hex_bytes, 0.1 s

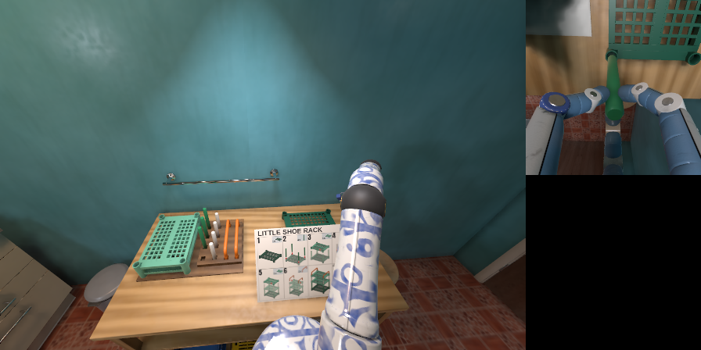R 414 610 574, 0 100 1, 41 -1 91, 12, tips 0 -13 145, 12 7 146, -13 7 146. Base. Camera 826, 0 56 83, 100 0 0

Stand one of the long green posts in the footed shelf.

7F27EC8477DD7F3801E70800800800800800800800800800800800800
